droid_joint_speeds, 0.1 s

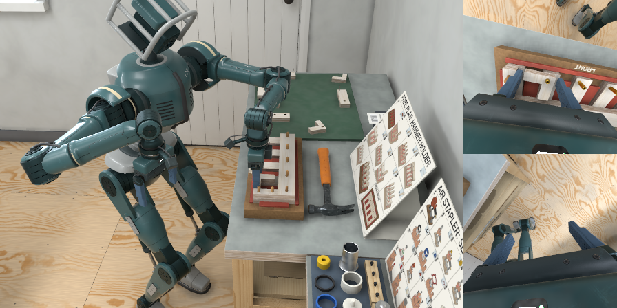R joints 108 78 -84 121 -74 108 -134, 344 -338 1042, 0 0 -100, 0 -100 0, 110. L joints 90 8 -85 81 89 -95 -78, 464 -31 945, 0 0 -100, -48 88 0, 68. Torso joints 351. Base. Camera 1162 -1087 1899, -50 66 -56, 81 59 -3

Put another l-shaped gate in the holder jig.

[0.00, -0.01, 0.00, 0.00, 0.00, 0.00, 0.02, 0.00, 0.20, 0.23, 0.21, 0.19, 0.19, -0.25, 0.09, 0.38, 0.000, 0.000, 0.000, 0.00]
